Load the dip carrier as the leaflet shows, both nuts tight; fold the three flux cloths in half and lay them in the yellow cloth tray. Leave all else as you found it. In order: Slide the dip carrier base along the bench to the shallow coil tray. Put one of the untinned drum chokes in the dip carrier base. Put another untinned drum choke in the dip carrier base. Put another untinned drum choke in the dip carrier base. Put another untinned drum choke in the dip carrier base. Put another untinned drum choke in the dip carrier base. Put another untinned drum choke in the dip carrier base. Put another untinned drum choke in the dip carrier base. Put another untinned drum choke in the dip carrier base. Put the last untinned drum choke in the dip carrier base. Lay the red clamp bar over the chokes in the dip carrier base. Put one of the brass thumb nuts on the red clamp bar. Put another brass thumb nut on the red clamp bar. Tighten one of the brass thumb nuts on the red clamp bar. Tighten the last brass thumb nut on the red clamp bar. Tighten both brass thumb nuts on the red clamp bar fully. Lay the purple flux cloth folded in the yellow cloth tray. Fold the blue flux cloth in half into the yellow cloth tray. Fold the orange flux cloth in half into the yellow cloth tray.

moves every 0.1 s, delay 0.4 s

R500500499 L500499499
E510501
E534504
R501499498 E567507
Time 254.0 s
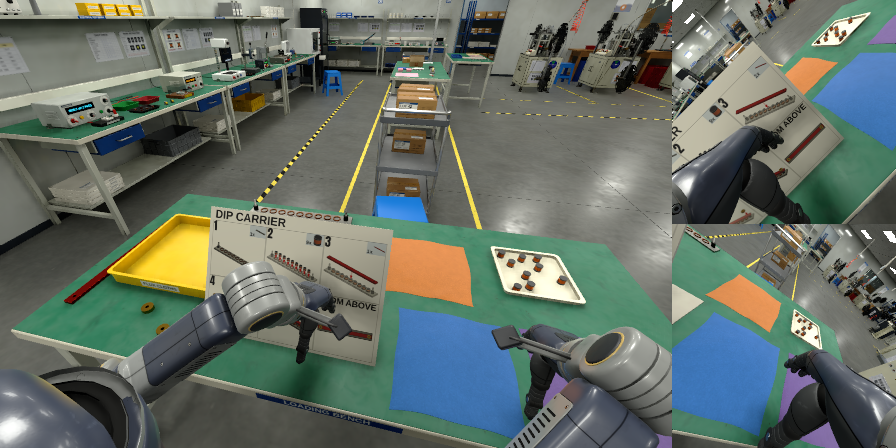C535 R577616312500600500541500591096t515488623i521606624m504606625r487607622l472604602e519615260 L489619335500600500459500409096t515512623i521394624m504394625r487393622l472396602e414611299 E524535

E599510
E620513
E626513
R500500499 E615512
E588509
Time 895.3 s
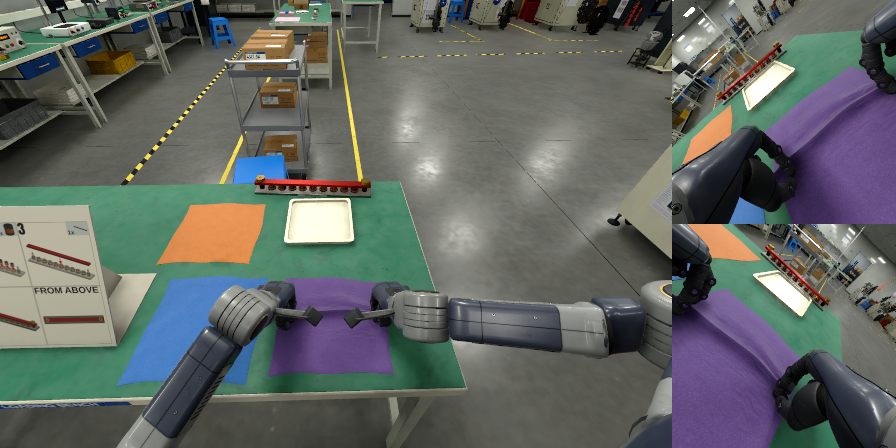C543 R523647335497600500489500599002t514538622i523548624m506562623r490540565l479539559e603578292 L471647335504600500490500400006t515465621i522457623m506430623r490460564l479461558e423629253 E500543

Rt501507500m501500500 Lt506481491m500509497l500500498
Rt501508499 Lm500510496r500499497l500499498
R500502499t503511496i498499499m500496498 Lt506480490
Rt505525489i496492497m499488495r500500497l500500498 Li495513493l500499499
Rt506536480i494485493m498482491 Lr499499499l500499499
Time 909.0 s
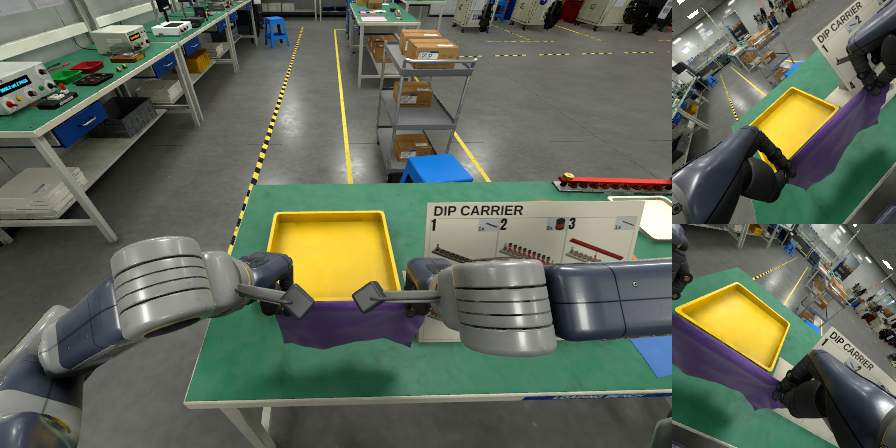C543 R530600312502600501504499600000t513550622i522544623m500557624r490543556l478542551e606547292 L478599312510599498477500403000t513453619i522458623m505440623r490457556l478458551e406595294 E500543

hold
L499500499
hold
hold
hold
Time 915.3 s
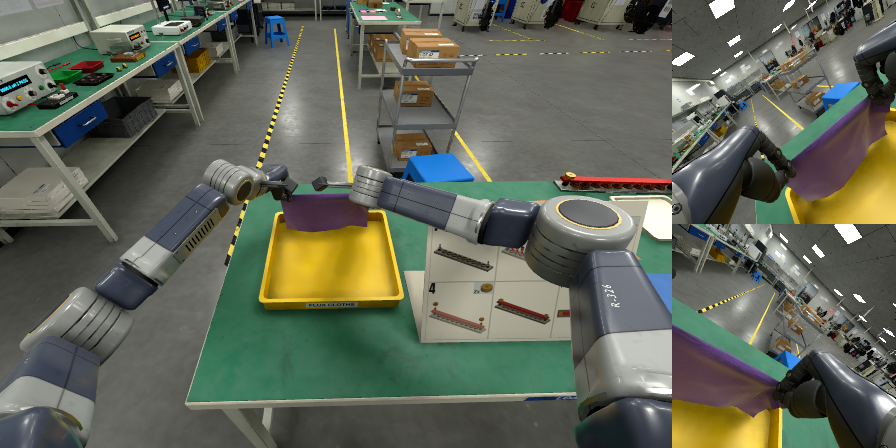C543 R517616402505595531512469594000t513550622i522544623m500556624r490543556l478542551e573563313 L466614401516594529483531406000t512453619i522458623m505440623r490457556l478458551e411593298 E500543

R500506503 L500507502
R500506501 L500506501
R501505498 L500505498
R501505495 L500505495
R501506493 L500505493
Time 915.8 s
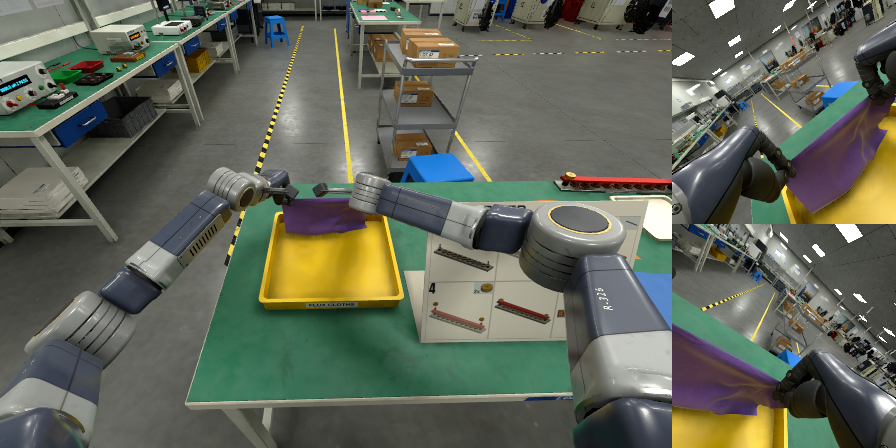C543 R517620403506595531512469594000t513550622i522544623m500556624r490543556l478542551e572566313 L466619402516594529483531406000t513453619i522458623m505440623r490457556l478458551e412594298 E500543

R501507491 L500506491
R501508489 L500508489
R501509488 L500509488
R501510487 L500510487
R501510487e504502498 L500511487
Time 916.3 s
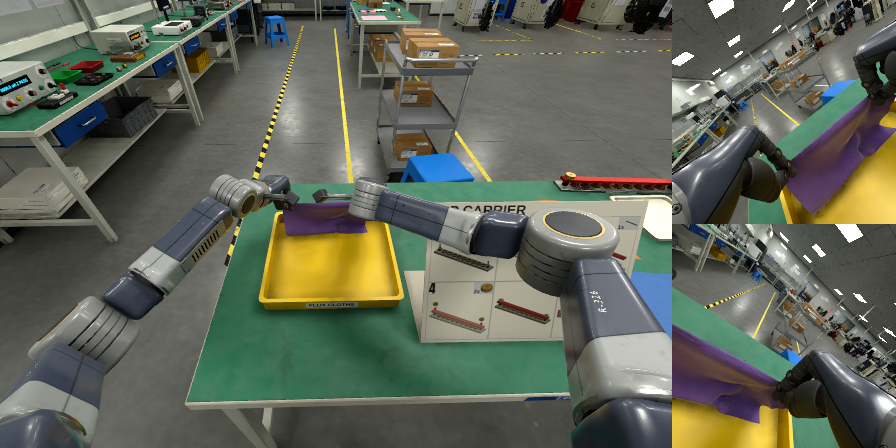C543 R517624402505595531512469594000t513550622i522544623m500556624r490543556l478542551e572568313 L466622402516594529483531406000t512453619i522458623m505440623r490457556l478458551e412597297 E500543

R501510488 L500510488
R501509489 L501508489
R501505493 L500505493
R501501497
hold
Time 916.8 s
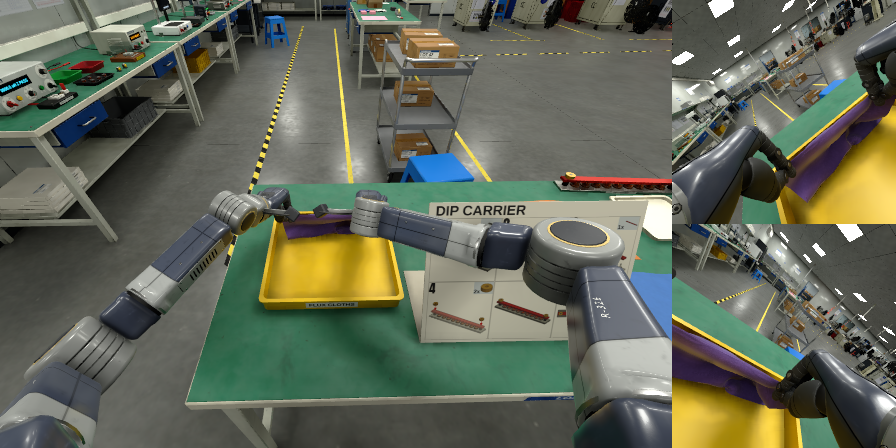C543 R517630396505595531512469594000t513550622i522544623m500556624r490543556l478542551e575571312 L466628396516594529484531406000t512453619i522458623m505440623r490457556l478458551e410602291 E500543

hold
hold
R501502495 L500503494
R501505491499501500500 L500506490499500500500
R501508489 L499508488e496504493
R500508488 L499509488
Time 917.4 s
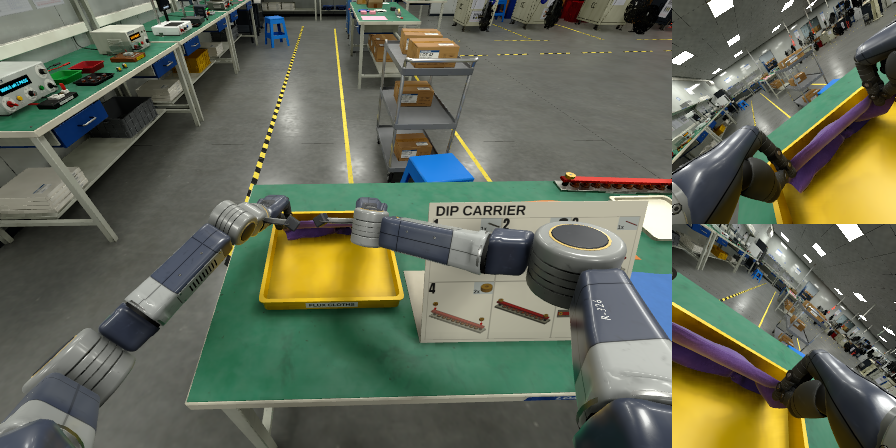C543 R517632394505595531512469594000t513550622i522544623m500556624r490543556l478542551e576572311 L466631393516594529483531406000t512453619i522458623m505440623r490457556l478458551e410605289 E500543

R501509488 L500510488
R501510488 L500510487
R501509488 L500510487
R501508488 L500509488
R501508488e501503499 L500509489
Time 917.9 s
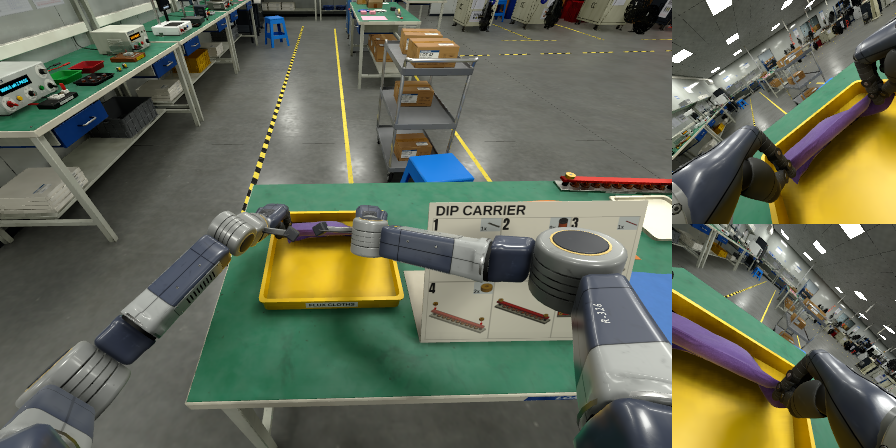C543 R517636389506595530513469594000t513550622i522544623m500556624r490543556l478542551e577574310 L466635388516595528483530406000t512453619i522458623m505440623r490457556l478458551e409607285 E500543

R501507488 L500508489
R501504491 L500506490
R501503493 L500504492
R501502495
L500500498
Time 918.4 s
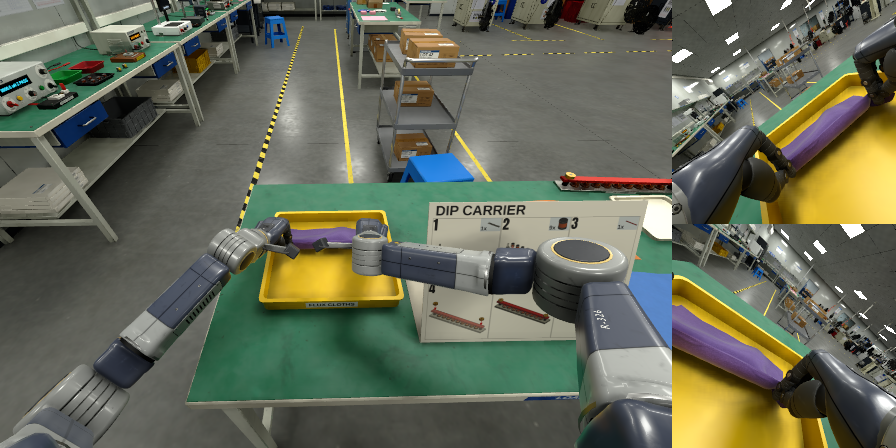C543 R517641383506595530513469594000t513550622i522544623m500556624r490543556l478542551e579577309 L466640382516595528483531406000t513453619i522458623m505440623r490457556l478458551e409612279 E500543

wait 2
R501499498
R501499497 L499499498
R501500495 L499500497
R501500493 L500500497
R502500492 L500500497
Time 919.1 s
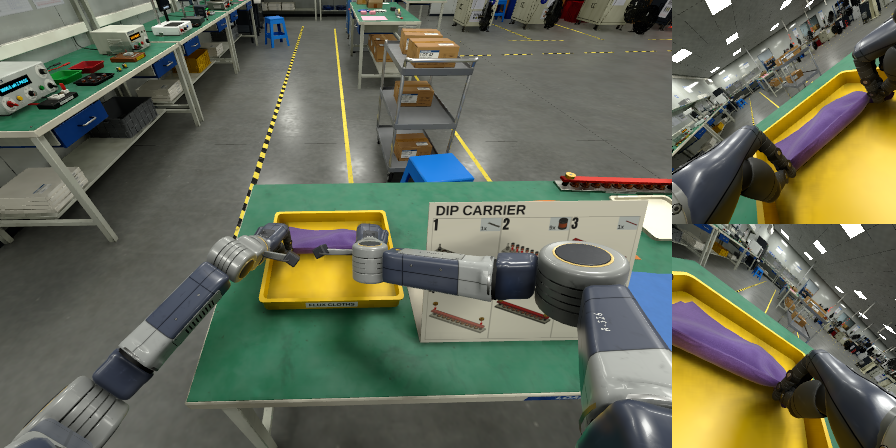C543 R517642380506595530513470594000t513550622i522544623m500556624r490543556l478542551e580578308 L466642379516595528483530406000t513453619i522458623m505440623r490457556l478458551e410615276 E500543

R502500491 L500500496
R501501491 L500500496
R502501491 L500500496501500500500
R502500492501500499500e501498500 L500501496
R502499493 L499501496
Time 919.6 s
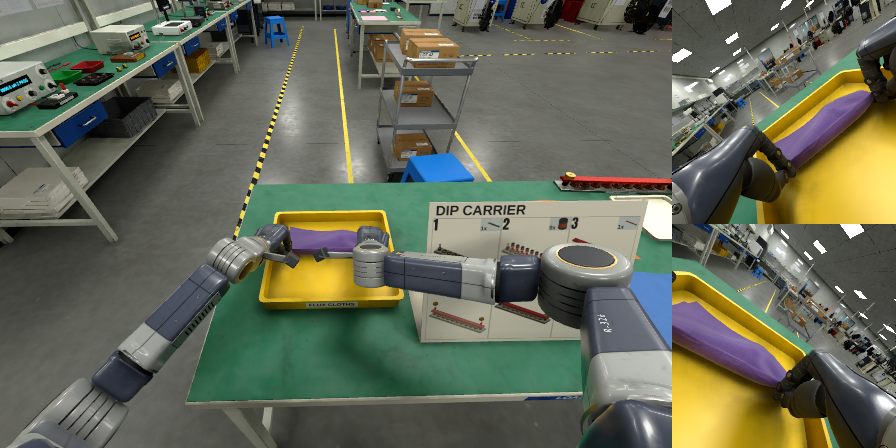C543 R518643378506595530513470594000t513550622i522544623m500556624r490543556l478542551e581579308 L466642379516595528483530406000t513453619i522458623m505440623r490457556l478458551e410615275 E500543

R501499494
R501500496 L499499498
R501500498
L499499499500500500500
hold
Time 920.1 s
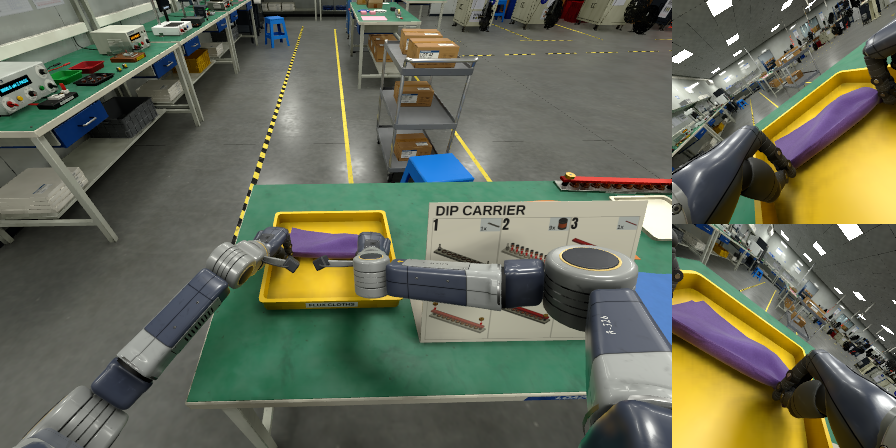C543 R518643374506595531513469594000t513550622i522544623m500556624r490543556l478542551e582579307 L466643377516594529483531406000t513453619i522458623m505440623r490457556l478458551e410617273 E500543

hold
R501497501 L499497501
R501494504 L500493503
R501490507 L499490506
R501488510 L499487508
R500485513 L499484510
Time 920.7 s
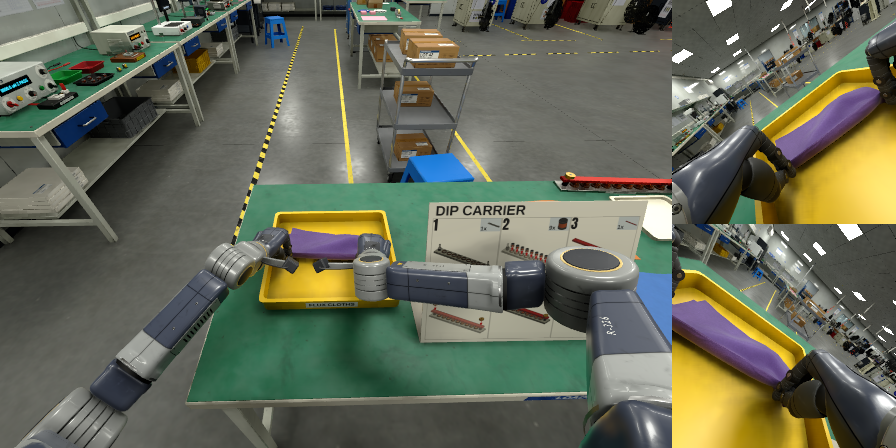C543 R518643373506595531513469594000t513550622i522544623m500556624r490543556l478542551e582579307 L466643377517594528483531406000t513453619i522458623m505440623r490457556l478458551e410617273 E500543

R500482515 L499481511
R500481515500500501500e496487505 L499480512e496484517
R500481515 L499480512
R501481515 L499480512
R500481515 L500480512
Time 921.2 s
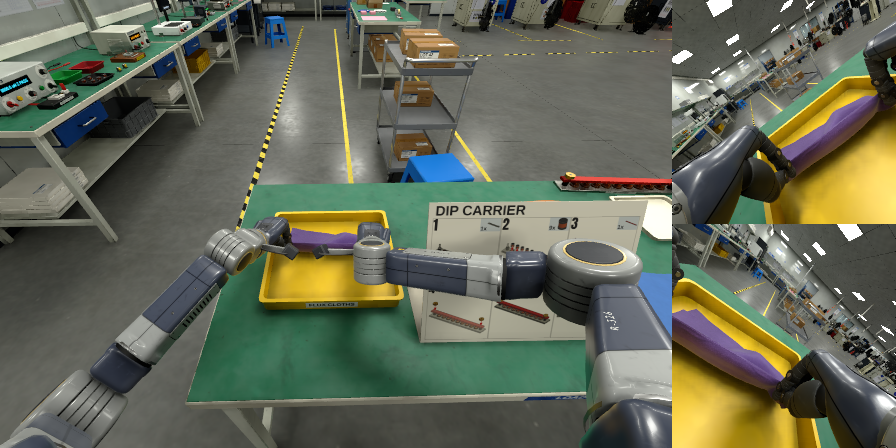C543 R518637378506595531513469594000t513550622i522544623m500556624r490543556l478542551e582577308 L466637381516594528483531406000t513453619i522458623m505440623r490457556l478458551e409613278 E500543

R500480515 L499479512
R501480515 L499479512
R501480515 L500480512
R500480514e492488505 L500480512
R500479514 L499480512
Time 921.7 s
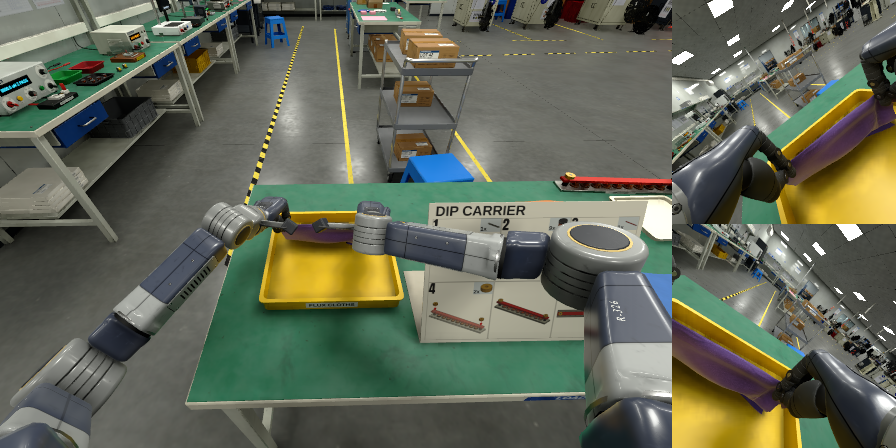C543 R517628387506595530513469594000t513550622i522544623m500556624r490543556l478542551e580571310 L466627388516595528483531406000t513453619i522458623m505440623r490457556l478458551e408606286 E500543

R501480514 L499480513
R501480515 L499481514e503482515
R501481516 L500481514
R501482517 L499481515
R501483516 L500482515
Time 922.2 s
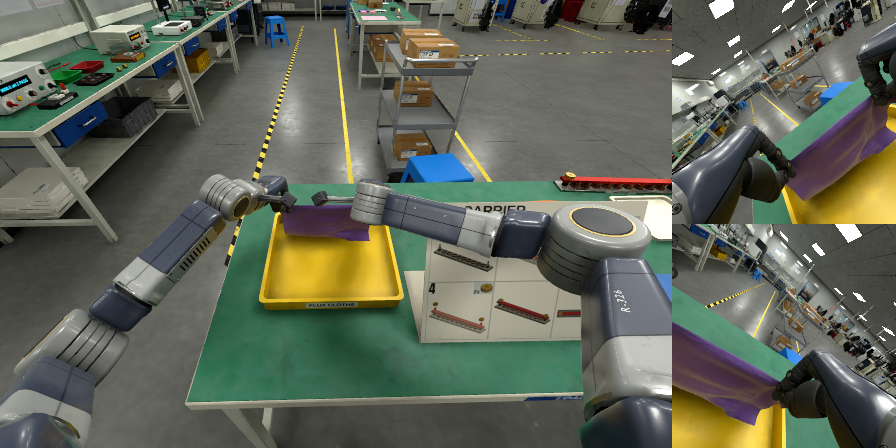C543 R517618395506595530513469594000t513550622i522544623m500556624r490543556l478542551e578565311 L466616395517595528483531406000t513453619i522458623m505440623r490457556l478458551e409598293 E500543

R501485514 L499485513
R501487512 L499487510
R500490509 L499490507
R501492506 L500493505
hold
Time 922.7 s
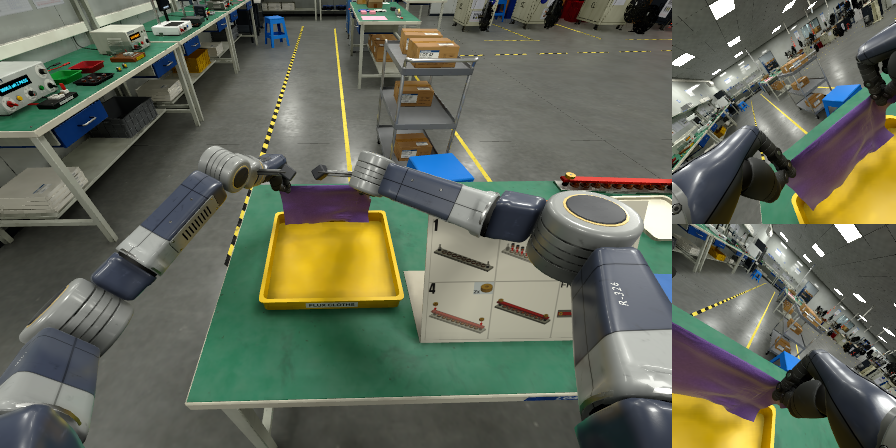C543 R517609404506595530513469594000t513550622i522544623m500556624r490543556l478542551e574561313 L466607403517595528483531406000t513453619i522458623m505440623r490457556l478458551e411590300 E500543

L500497500
hold
hold
hold
hold
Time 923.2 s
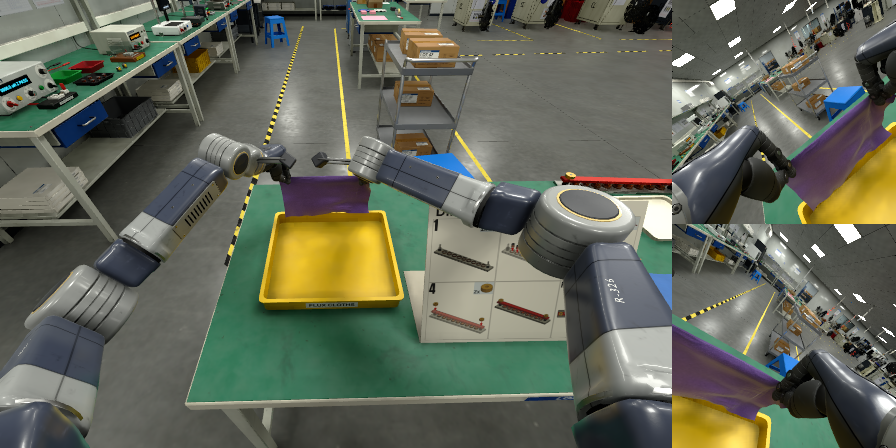C543 R517605407506595530513469594000t513550622i522544623m500556624r490543556l478542551e571560314 L466604407517594528483531406000t513453619i522458623m505440623r490457556l478458551e413586303 E500543

hold
hold
R501497509 L499499508
R500496520500501499500e480498504 L499498518
R499498525e474498505 L500499523
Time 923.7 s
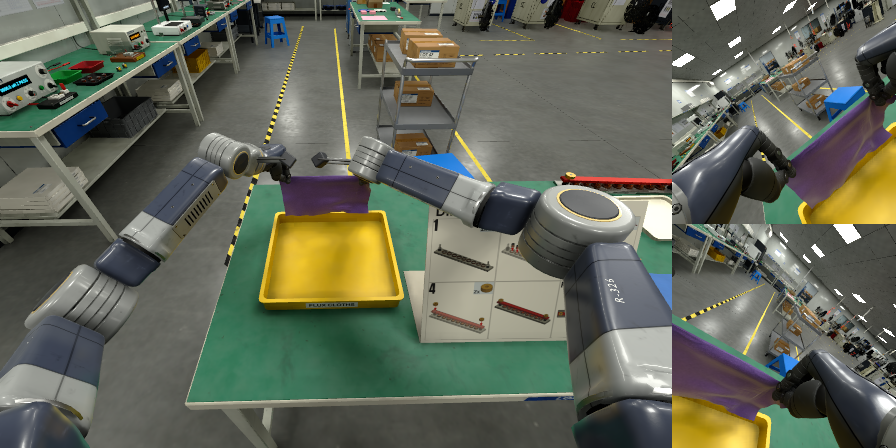C543 R517605407506595530513469594000t513550622i522544623m500556624r490543556l478542551e571560314 L466603407517594528483531406000t513453619i522458623m505440623r490457556l478458551e413586303 E500543

R500500525 L499501524e519485514
R501503522 L499504522
R501506518 L499506518
R501511512 L500511512
R502513506 L500512506
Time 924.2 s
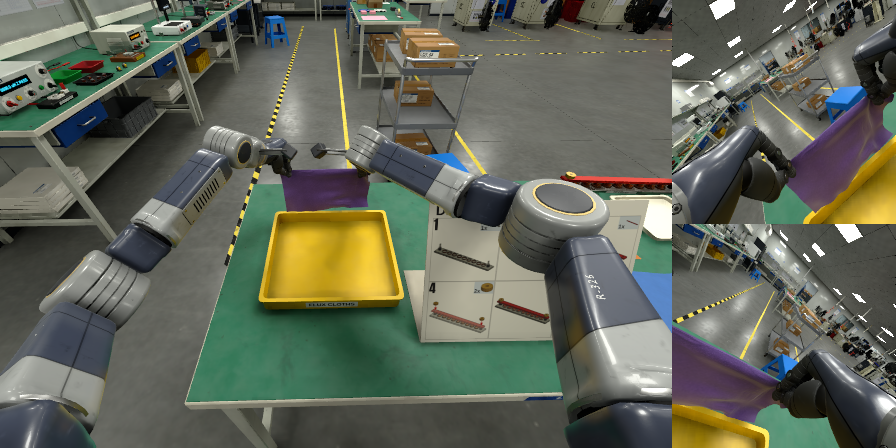C543 R517604416507595530513470594000t513550622i522544623m500556624r490543556l478542551e564559315 L466603415517595528483531406000t513453619i522458623m505440623r490457556l478458551e417582307 E500543

R502512500 L500513500
R501511494 L500512495
R502509488 L500509489
R502506484 L500506484
R502503481 L500504480
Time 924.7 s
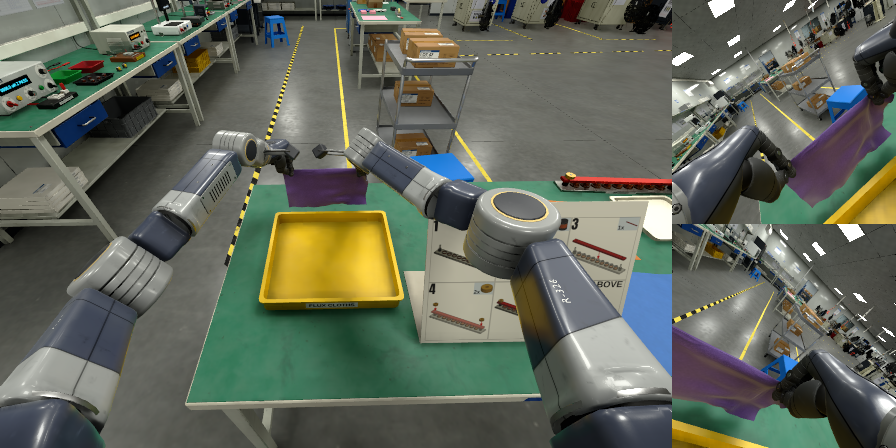C543 R517610423507595530513470594000t513550622i522544623m500556624r490543556l478542551e554563316 L466609422517594528483531406000t513453619i522458623m505440623r490457556l478458551e425580310 E500543

R502503479 L499503478
R501504478 L500504478
R501505478 L500506478e487509490
R502506479 L500507479e488509490
R502508480 L500508479
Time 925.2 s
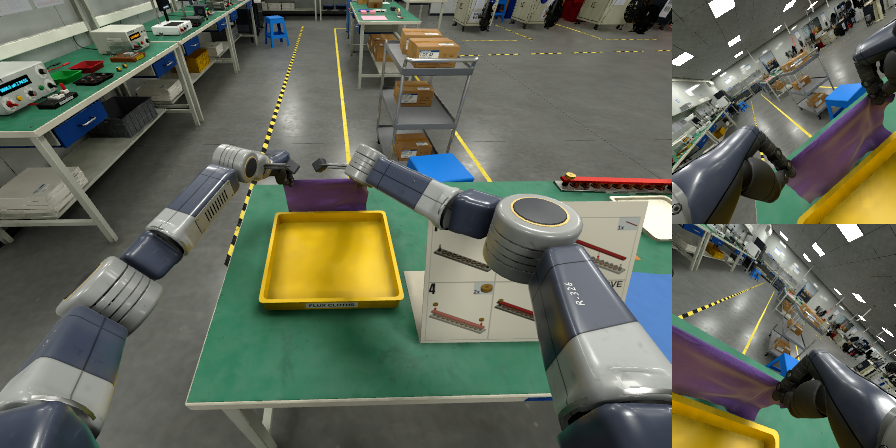C543 R517614416507595530513469594000t513550622i522544623m500556624r490543556l478542551e561565315 L466613415516594529483531407000t513453619i522458623m505440623r490457556l478458551e421586307 E500543

R501510480e510503497 L500510479
R501511480e509504497 L500511480
R502512481e510505496 L500512481
R502513482e509506496 L501513481
R501513483e506507497 L500514482
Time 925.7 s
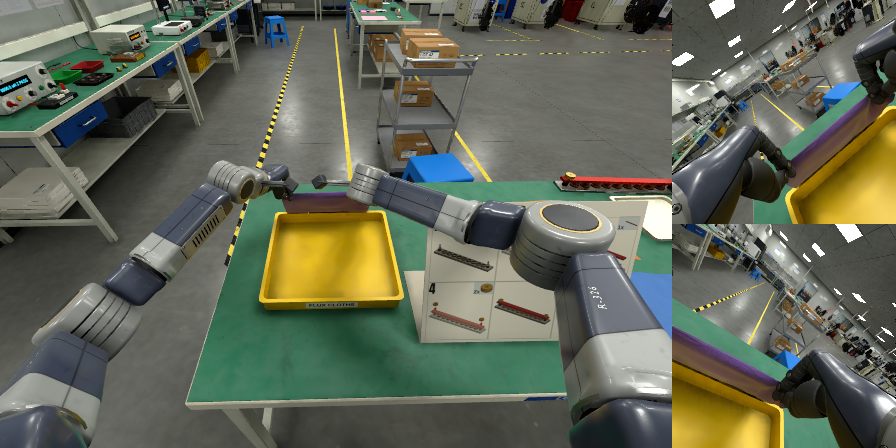C543 R517618406507595530513469594000t513550622i522544623m500556624r490543556l478542551e570566314 L466617405516594529483531407000t513453619i522458623m505440623r490457556l478458551e413592300 E500543

R501514483e507507496 L500515483
R501514483e507507496 L500514483
R501513483e505508497 L500514482
R501513483e504509497 L500514482
R501513483e504508497 L500514483
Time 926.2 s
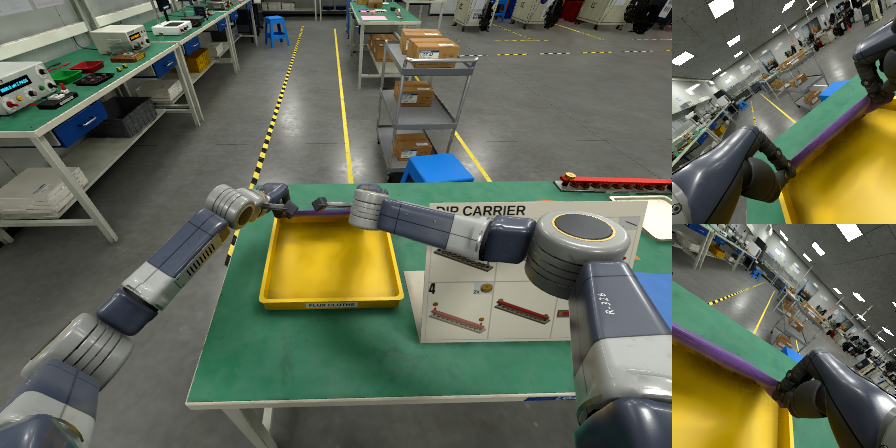C543 R517626396507595530513469594000t513550622i522544623m500556624r490543556l478542551e575568312 L466624395516594529483531407000t513453619i522458623m505440623r490457556l478458551e410600293 E500543

R502512483e504508497 L501514483
R502512483e504507497 L500514483
R501512484 L500513484
R501511484 L500512484
R501510485 L500510485
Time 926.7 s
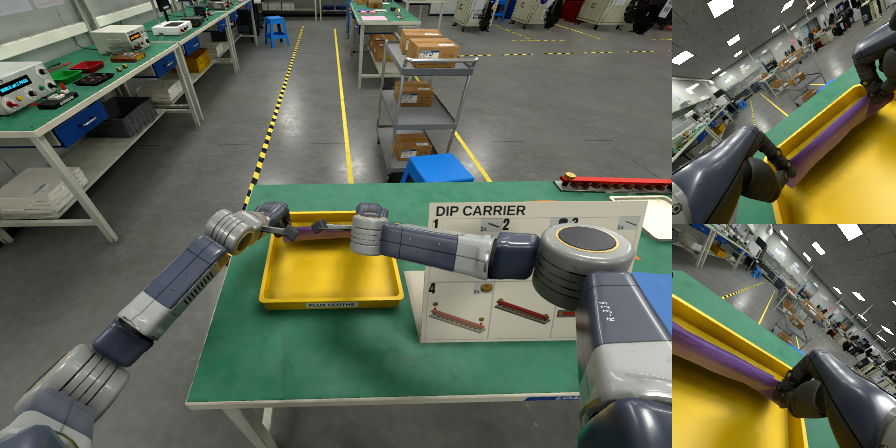C543 R517633387507595530513469594000t513550622i522544623m500556624r490543556l478542551e578572310 L466632386516594529483531406000t512453619i522458623m505440623r490457556l478458551e409608285 E500543

R501508487 L500509486
R501506488 L500507488
R501504490 L500504490
R501502493 L499502493
R501501495 L500501495
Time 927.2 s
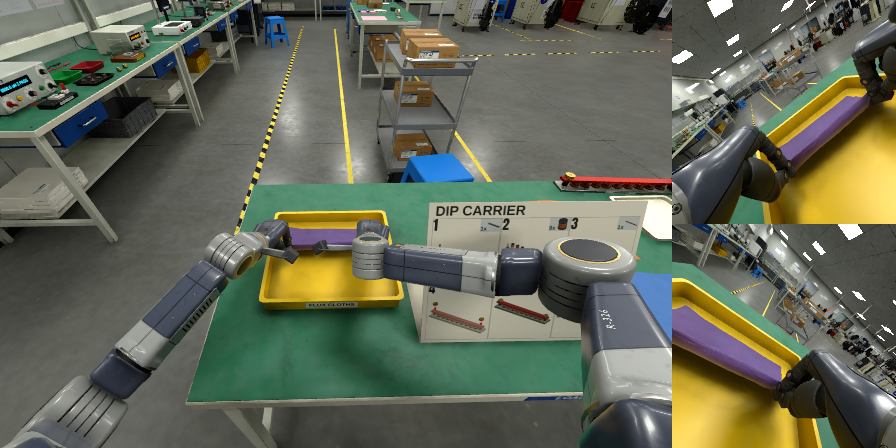C543 R517639379507595530513469594000t513550622i522544623m500556624r490543556l478542551e580576308 L466639378516594529483531406000t512453619i522458623m505440623r490457556l478458551e409614276 E500543

hold
hold
hold
R501502500500500501500 L499501500
R500504501e498500501 L499503502499499501500
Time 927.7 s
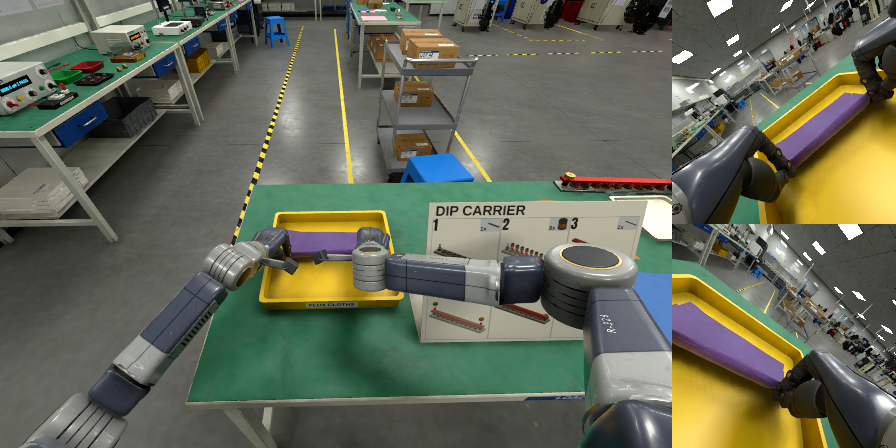C543 R518641376507595530513469594000t513550622i522544623m500556624r490543556l478542551e582578307 L467641375516594529483531406000t512453619i522458623m505440623r490457556l478458551e410618272 E500543

R501505502 L499504503
R501504504 L499503504500500500500
R500503505 L500502505
R500502506500500500500 L500501506
R501501506 L499501506
R500500506 L499501506
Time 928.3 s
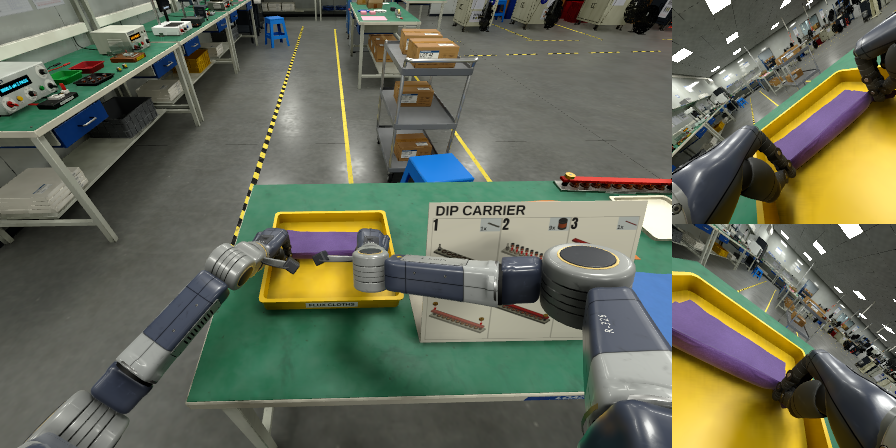C543 R518643376506595530513469594000t513550622i522544623m500556624r490543556l478542551e581578308 L466643376516595528484530406000t513453619i522458623m505440623r490457556l478458551e410617272 E500543

R500500506 L499499506
R501499506 L499499506
R501499504 L500499504
R501499503 L500499502
hold
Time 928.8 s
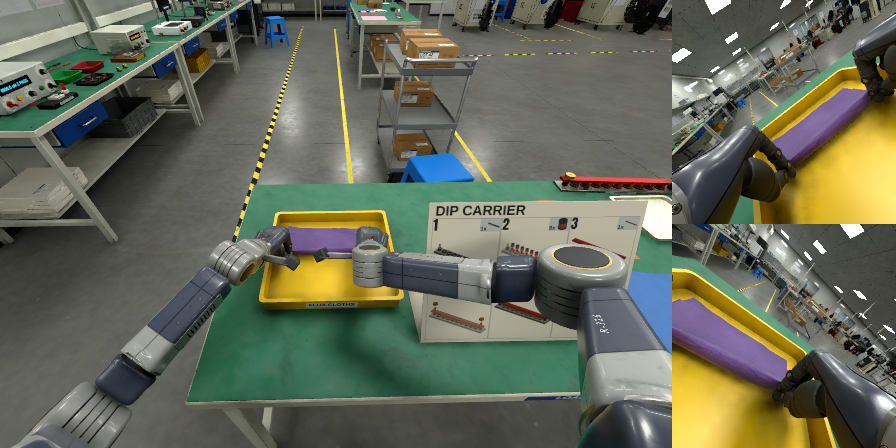C543 R517644380506595530513469594000t513550622i522544623m500556624r490543556l478542551e580579308 L466644379516595528483530406000t513453619i522458623m505440623r490457556l478458551e411616275 E500543

hold
hold
R501498502 L500499502e498495505
R501497504 L500498504
R501497506 L500498506
R501497508 L499498506
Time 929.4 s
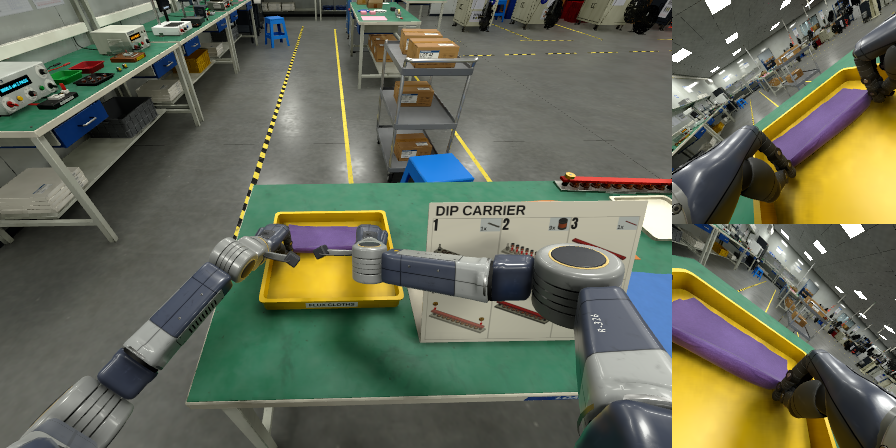C543 R517644382506595530513469594000t513550622i522544623m500556624r490543556l478542551e579579308 L466644381516595528483530406000t513453619i522458623m505440623r490457556l478458551e411615276 E500543

R500497508 L499497506
R500498508e495496503 L500497507
R500498508 L500498507
R500498508 L499499506
R501499508 L499499506
